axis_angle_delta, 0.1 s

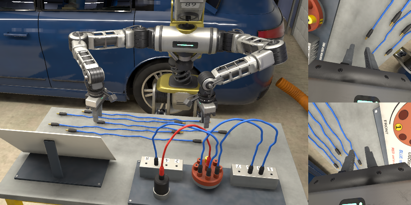R 429 -355 157, -2 -7 -100, 99 -16 0, 28. L 411 106 150, -2 5 -100, -96 -28 0, 28. Base. Camera 1454 17 970, -81 -10 -57, -12 99 0

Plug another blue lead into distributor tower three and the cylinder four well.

right position: -1.8 -3.3 -1.1; rotation: -0.91 0.15 0.39 7.5
left position: -1.1 -0.6 -0.9; rotation: 0.73 0.17 -0.66 9.1; gripper: 2.9
base: 0.0 0.0 0.0
